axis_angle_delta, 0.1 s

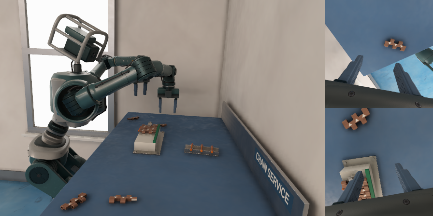R 483 -26 126, 1 1 -100, 98 -19 1, 64. L 374 297 159, -1 -1 -100, -83 -56 1, 64. Base. Camera 186 -1324 446, 20 95 -23, 98 -19 5

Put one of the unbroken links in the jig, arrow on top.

right position: -0.4 4.9 -1.8; rotation: 0.08 -0.04 1.00 6.0
left position: 0.3 4.2 -2.6; rotation: 0.02 -0.02 1.00 16.8
